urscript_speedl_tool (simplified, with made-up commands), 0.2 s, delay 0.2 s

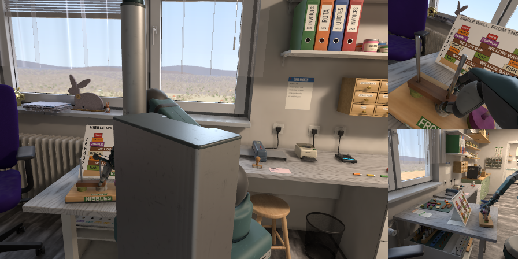R -407 519 1070, -41 91 -7, -17 0 99, 23, tips 21 22 125, 24 61 125, 6 61 123. Base. Camera 1341, 1 23 97, 100 -4 0

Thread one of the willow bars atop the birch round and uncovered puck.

speedl(in_tool([-0.019, 0.016, -0.009, -0.01, 0.00, 0.02]), a=5)
rq_move(232)
set_thumb([0.000, 0.000, 0.000])
set_index([0.000, 0.000, 0.000])
set_middle([0.000, 0.000, 0.000])
set_base([-0.001, 0.000, 0.01])
